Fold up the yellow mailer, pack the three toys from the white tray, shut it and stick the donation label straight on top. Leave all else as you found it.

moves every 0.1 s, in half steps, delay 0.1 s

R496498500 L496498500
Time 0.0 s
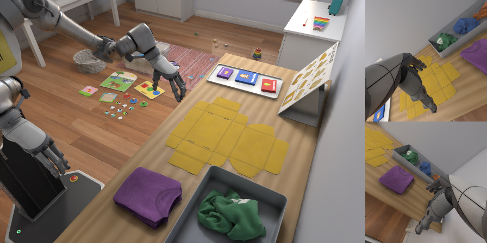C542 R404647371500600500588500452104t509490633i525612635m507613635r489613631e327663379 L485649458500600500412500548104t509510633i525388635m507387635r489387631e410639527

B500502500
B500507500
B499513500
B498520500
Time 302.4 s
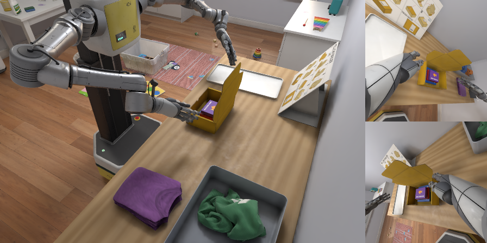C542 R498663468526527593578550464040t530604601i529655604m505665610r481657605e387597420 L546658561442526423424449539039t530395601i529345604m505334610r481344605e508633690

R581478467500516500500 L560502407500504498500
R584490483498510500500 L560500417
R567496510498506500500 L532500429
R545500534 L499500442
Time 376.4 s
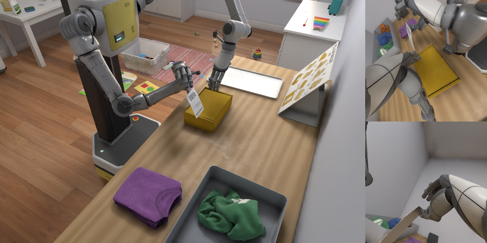C542 R508656476518529406492405469032t515526634i526574635m507574635r489544571e428691491 L546670520513596524547472584104t506539615i525358612m506357612r489357608e537573600

Rt500500501 B501507500
B501508500
B501509500
B502510500
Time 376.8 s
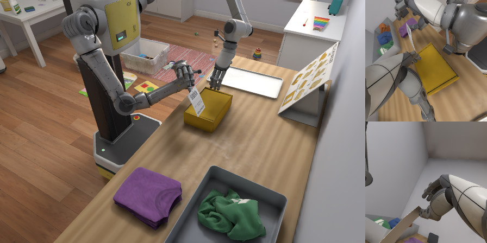C542 R510656478518529406492405469032t514526635i526574635m507574635r489544571e430691493 L548670522513596524547473584104t506539615i525358612m506357612r489357608e538573602

B502510500
Rt500499499 B502511500
B502511500
B502511500
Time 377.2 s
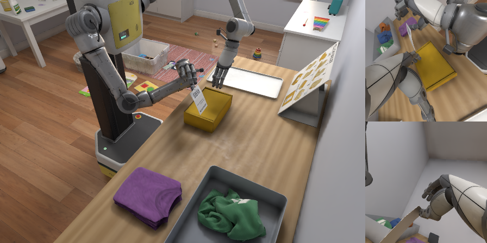C542 R513656482518529406492405469032t514526635i526574635m507574635r489544571e432691497 L551670526513596524547473584104t506539615i525358612m506357612r489357608e541573606

B501510500
B501510500
B502509500
B502509501
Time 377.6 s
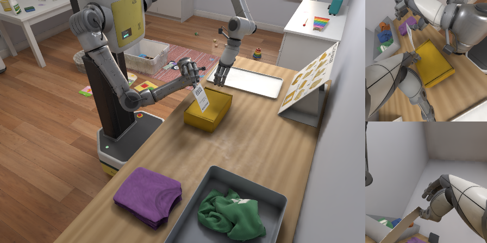C542 R515656486518529406492405469033t514525634i526574635m507574635r489544571e436691501 L554670530513596524547473584104t506539615i525358612m506357612r489357608e545573610

B501508501
B501507500
Rt500501500 B501506500
B501505500
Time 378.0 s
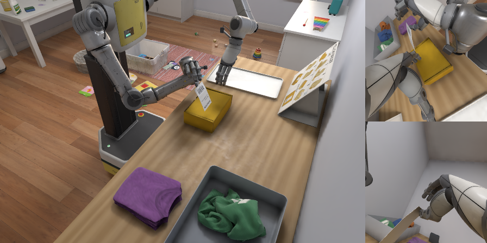C542 R517656488518529406492405469033t514525634i526574635m507574635r489544571e437691503 L555670532513596524547473584104t506539615i525358612m506357612r489357608e546573612

B501503500
B500502500
hold
B500501500
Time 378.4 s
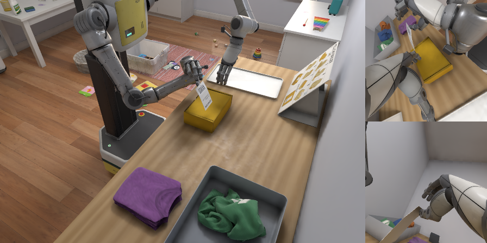C542 R518656489518529406492405469032t514526634i526574635m507574635r489544571e438691504 L556670533513596524546473584104t506539615i525358612m506357612r489357608e547573613

B501502500
B501504500
B501505500
B501506500
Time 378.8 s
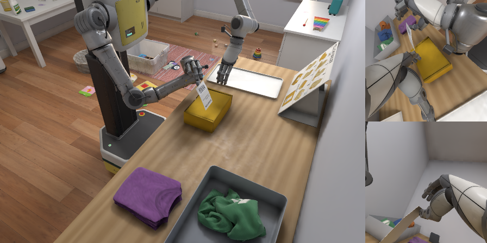C542 R519656490518529406492405469032t514526634i526574635m507574635r489544571e439691505 L557670534513596524546472584104t506539615i525358612m506357612r489357608e548573615

B501507500
B501508500
Rt500500501 B502509500
B502510500
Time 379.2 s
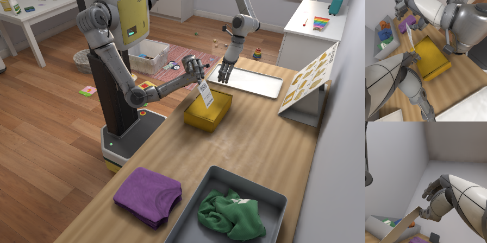C542 R521656493518529406492405469032t514526634i526574635m507574635r489544571e441691508 L559670537513596524546472584104t506539615i525358612m506357612r489357608e550573617

B502510500
B502510500
B502511500
B501511500
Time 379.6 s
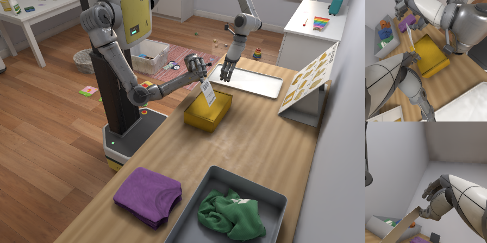C542 R524656496518529406492405469032t514526635i526574635m507574635r489544571e443691510 L562670540513596524546473584104t506539615i525358612m506357612r489357608e552573620

Rt500499499 B501511500
B502510500
B502509500
B501508500
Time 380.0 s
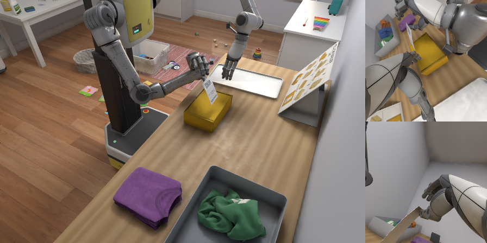C542 R526655499518529406492405469033t514525634i526574635m507574635r489544571e446691514 L564670543513596524546473584104t506539615i525358612m506357612r489357608e555573623

B501508500
B501507500
B501506500
L498498500 B501504500
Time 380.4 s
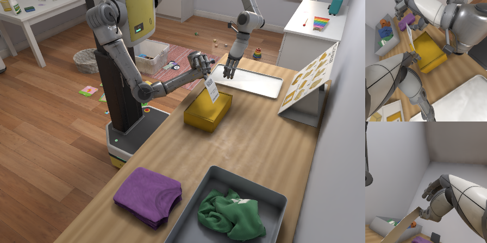C542 R528656502518529406492405469033t514525634i526574635m507574635r489544571e448691517 L566670546513596524546473584104t506539615i525358612m506357612r489357608e557573626

Rt500501500 B501503500
hold
B500503500
B501508500
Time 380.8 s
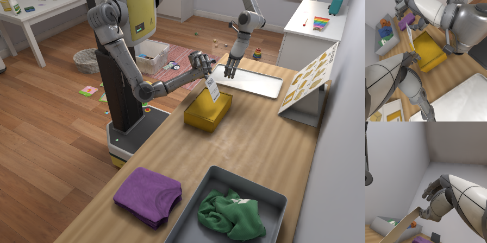C542 R529656503518529406492405469032t514525634i526574635m507574635r489544571e449691518 L567670547513596524546472584104t506539615i525358612m506357612r489357608e558573627

B502511500
L502500504500500500500
hold
hold
